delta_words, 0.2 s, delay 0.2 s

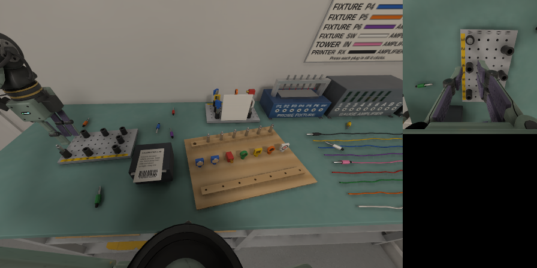R -434 334 332, -1 100 0, -13 0 99, 28. Base. Camera 452, 0 70 71, 100 0 0

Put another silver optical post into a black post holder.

R right 105 away 15 ccw 1 B500500500
